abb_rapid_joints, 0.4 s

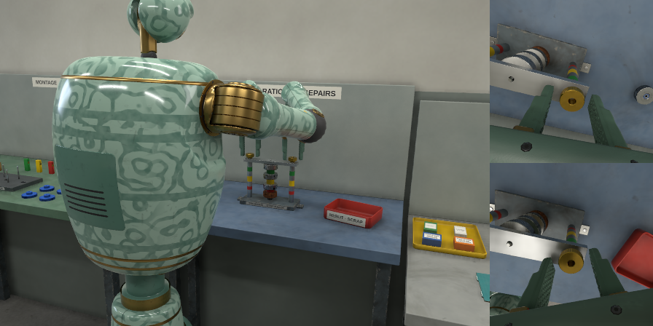R joints 79 13 -57 58 109 -132 -131, 596 -139 1032, 0 0 -100, 58 -81 0, 45. L joints 85 1 -72 54 112 -119 102, 570 14 1032, 1 -1 -100, -20 98 -1, 45. Torso joints 377. Base. Camera -736 -712 1372, 84 48 -25, 50 -87 1
T_ROB_R: MoveAbsJ [78.8,12.9,-57.5,57.9,108.5,-131.5,-130.8], vmax, fine, tool0;
T_ROB_R: g_MoveTo 44.6;
T_ROB_L: MoveAbsJ [85.1,0.7,-72.4,53.5,111.9,-119.5,102.1], vmax, fine, tool0;
T_ROB_L: g_MoveTo 45.0;
Set_torso [376.5];
Set_base [0.0,0.0,0.0];

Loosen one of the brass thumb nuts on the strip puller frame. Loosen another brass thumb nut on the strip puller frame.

T_ROB_R: MoveAbsJ [82.3,14.8,-66.1,57.9,112.2,-124.8,-81.9], vmax, fine, tool0;
T_ROB_L: MoveAbsJ [82.3,-0.2,-66.5,53.3,108.3,-123.5,52.1], vmax, fine, tool0;
Set_base [-0.1,0.1,0.0];
